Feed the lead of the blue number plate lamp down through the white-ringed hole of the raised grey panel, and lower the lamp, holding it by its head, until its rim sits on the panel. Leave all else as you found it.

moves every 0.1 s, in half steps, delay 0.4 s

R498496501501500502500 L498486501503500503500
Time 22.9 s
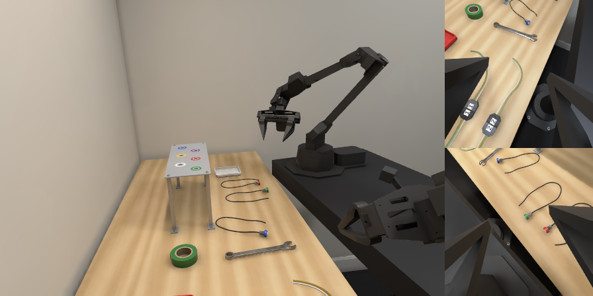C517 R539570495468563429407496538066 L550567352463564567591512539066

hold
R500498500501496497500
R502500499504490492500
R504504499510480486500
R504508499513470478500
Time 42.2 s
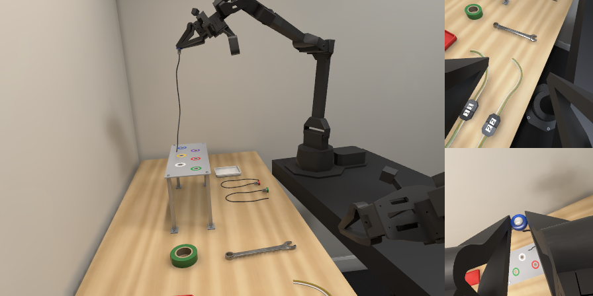C517 R470495472417556497503511599017 L550567352463564567591512539066

R514506474503500501500
R515506476
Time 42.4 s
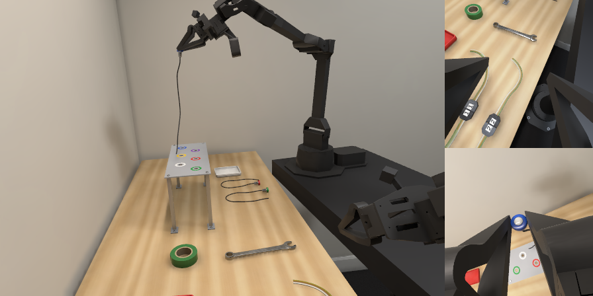C517 R471497470418557497504511599017 L550567352463564567591512539066

R510504481
hold
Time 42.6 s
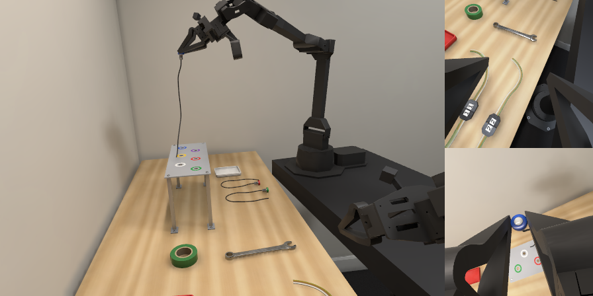C517 R472499468418558497504511599017 L550567352463564567591512539066

hold
hold
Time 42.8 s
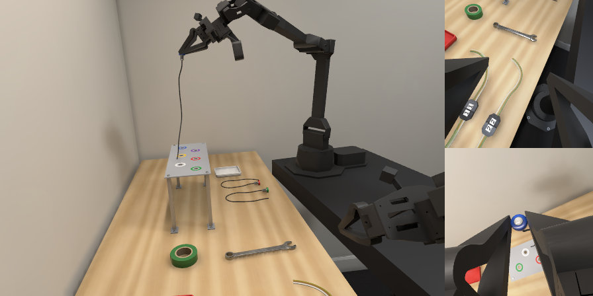C517 R473499465418557498504510599017 L550567352463564567591512539066

hold
hold
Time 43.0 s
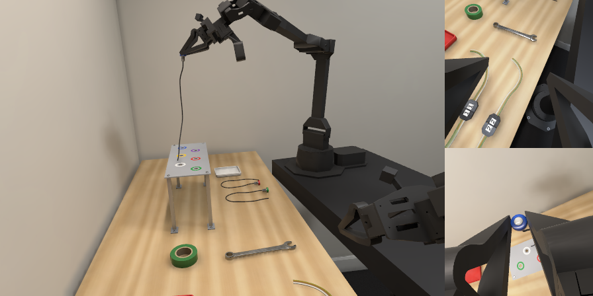C517 R473500464418557498504510599017 L550567352463564567591512539066

hold
hold
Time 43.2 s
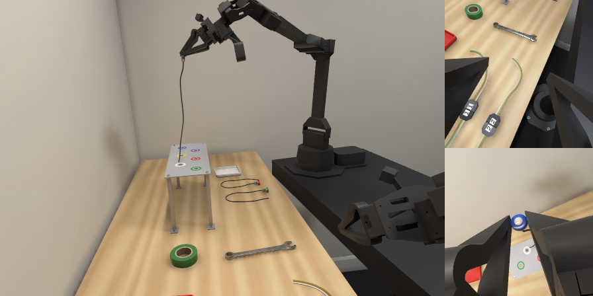C517 R474500464418557498504510599017 L550567352463564567591512539066

hold
hold
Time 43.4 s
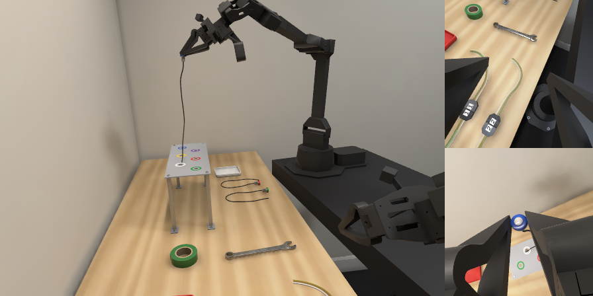C517 R474500464418557498504510599017 L550567352463564567591512539066

hold
hold
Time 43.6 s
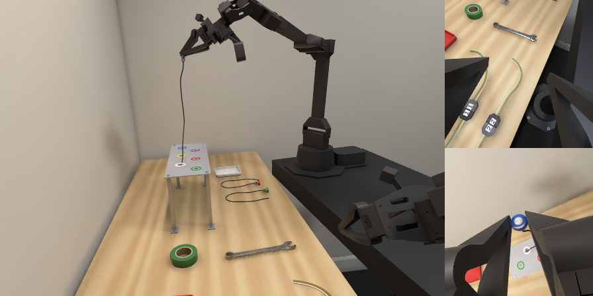C517 R474500464418557498504510599017 L550567352463564567591512539066

hold
hold
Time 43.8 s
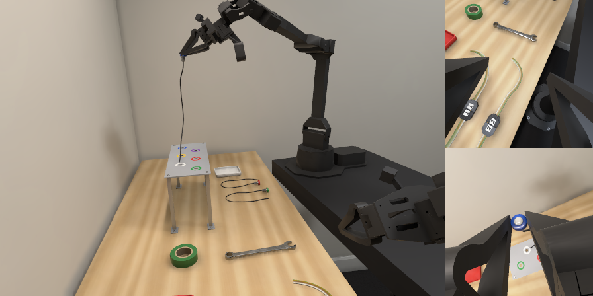C517 R474500464418557498504510599017 L550567352463564567591512539066

hold
hold
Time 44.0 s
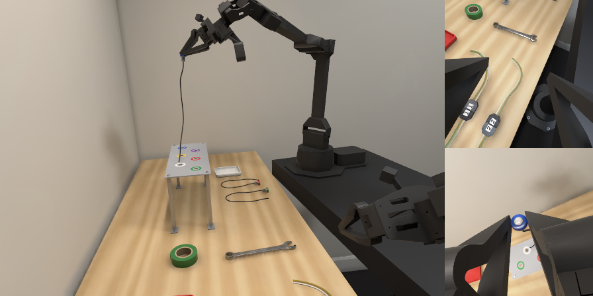C517 R474500464418558498504510599017 L550567352463564567591512539066

hold
hold
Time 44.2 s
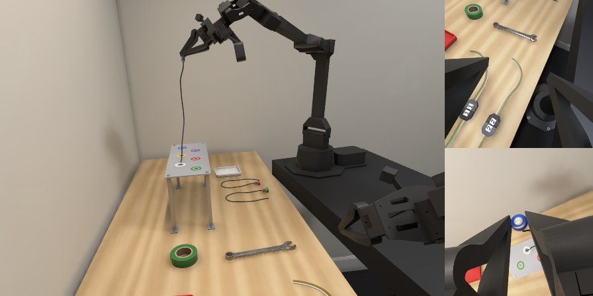C517 R474500464418558498504510599017 L550567352463564567591512539066

hold
hold
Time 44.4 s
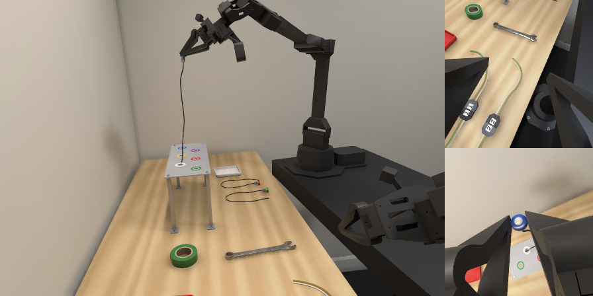C517 R474500464418558498504510599017 L550567352463564567591512539066

hold
hold
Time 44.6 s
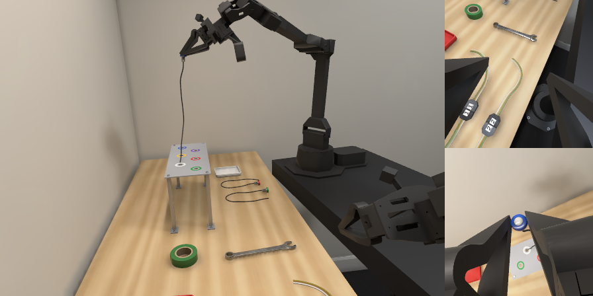C517 R474500464418558498504510599017 L550567352463564567591512539066

hold
hold
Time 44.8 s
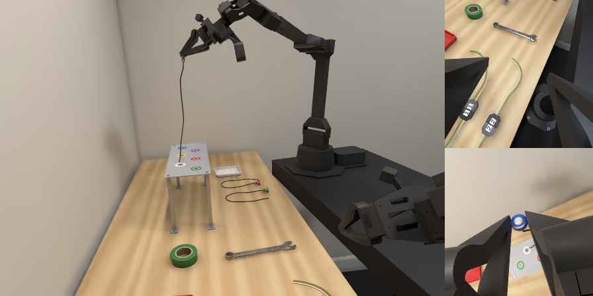C517 R474500464418558498504510599017 L550567352463564567591512539066

hold
hold
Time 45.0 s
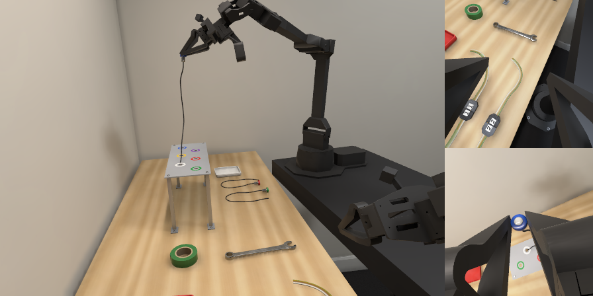C517 R474500464418558498504510599017 L550567352463564567591512539066

hold
hold
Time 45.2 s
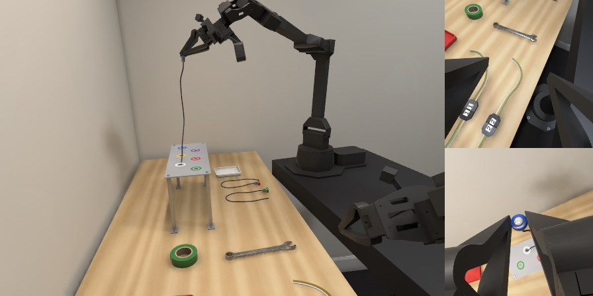C517 R474500464418558498504510599017 L550567352463564567591512539066

hold
hold
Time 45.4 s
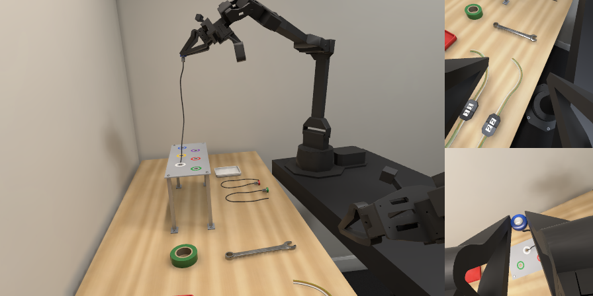C517 R474500464418558498504510599017 L550567352463564567591512539066

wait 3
R501496502
R500500500
R499504498500500500500
R501508496
R499508492
R498510488499500503500
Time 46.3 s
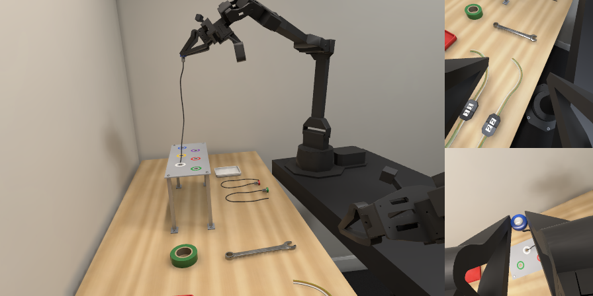C517 R473500464418558498504509599017 L550567352463564567591512539066

R497512486
R497516484
